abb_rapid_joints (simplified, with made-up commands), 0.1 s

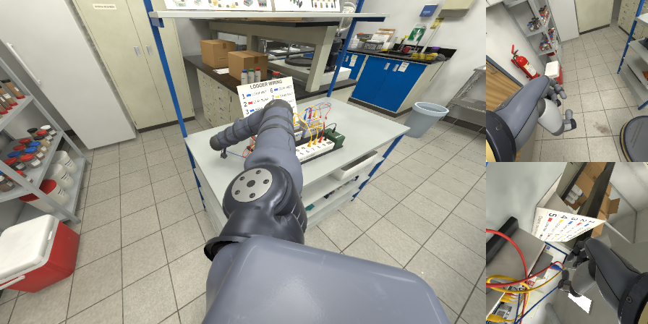R joints 63 91 -101 82 15 -102 43, 191 -806 141, -89 -45 -4, 45 -89 7, 11, tips 18 29 106, 17 66 107, 6 44 74, -10 40 65, -21 39 60. L joints 98 76 -87 102 115 -63 0, 499 298 244, -17 -30 -94, -86 51 -1, 14, tips 17 -27 107, 17 -68 108, 6 -43 74, -10 -41 66, -21 -39 60. Torso joints 712. Base. Head -76 42. Camera 70 -82 570, 18 -72 -67, -97 -24 0
T_ROB_R: MoveAbsJ [63.2,91.5,-101.3,82.4,15.2,-102.0,43.0], v10, fine, tool0;
T_ROB_R: g_MoveTo 10.9;
T_ROB_R: Set_thumb [17.7,29.1,106.2];
T_ROB_R: Set_index [17.3,66.4,107.5];
T_ROB_R: Set_middle [6.3,43.7,74.2];
T_ROB_R: Set_ring [-10.0,40.4,65.3];
T_ROB_R: Set_little [-21.5,38.8,59.7];
T_ROB_L: MoveAbsJ [97.9,76.1,-87.1,102.4,114.7,-63.3,-0.2], v10, fine, tool0;
T_ROB_L: g_MoveTo 13.9;
T_ROB_L: Set_thumb [17.4,-26.7,106.6];
T_ROB_L: Set_index [17.4,-67.7,107.9];
T_ROB_L: Set_middle [6.2,-43.4,74.0];
T_ROB_L: Set_ring [-10.1,-40.5,66.1];
T_ROB_L: Set_little [-21.5,-38.9,59.6];
Set_torso [711.7];
Set_base [0.0,0.0,0.0];
Set_head [-76.2,42.1];

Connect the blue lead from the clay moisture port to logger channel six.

T_ROB_R: MoveAbsJ [65.8,92.8,-97.1,85.2,12.6,-105.2,36.5], v300, fine, tool0;
T_ROB_R: g_MoveTo 10.3;
T_ROB_R: Set_thumb [17.4,28.6,106.2];
T_ROB_R: Set_index [17.2,65.1,107.4];
T_ROB_R: Set_middle [6.3,43.9,74.3];
T_ROB_R: Set_ring [-10.0,40.2,65.3];
T_ROB_R: Set_little [-20.9,39.0,59.1];
T_ROB_L: Set_thumb [17.5,-26.5,106.8];
T_ROB_L: Set_middle [6.2,-43.4,74.1];
T_ROB_L: Set_little [-20.6,-39.0,59.6];
Set_head [-76.1,42.1];
